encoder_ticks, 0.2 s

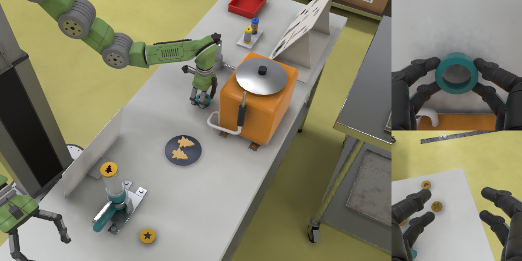R joints 14 -14 76 62 35 -86 105, 668 -306 275, 79 -4 -61, -5 -100 0, 66, tips 18 -41 147, 18 41 147, -18 41 147, -18 -41 146. L joints 31 34 -3 74 131 133 19, 526 465 29, 0 0 -100, -15 99 0, 42, tips 19 29 146, 18 -29 146, -18 -28 146, -18 28 146. Torso joints 766. Base. Camera 1144 -365 1187, -38 48 -80, 78 62 0
2213,1892,2911,2749,2444,1071,3241,66,18,-41,147,18,41,147,-18,41,147,-18,-41,146,2400,2435,2019,2885,3541,3556,2264,42,19,29,146,18,-29,146,-18,-28,146,-18,28,146,766,0,0,2048

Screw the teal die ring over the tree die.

2213,1891,2911,2749,2444,1071,3240,66,18,-41,147,18,41,147,-18,41,147,-18,-41,146,2384,2415,2063,2927,3450,3682,2239,28,18,16,143,18,-9,141,-18,-11,141,-18,9,140,766,0,0,2048
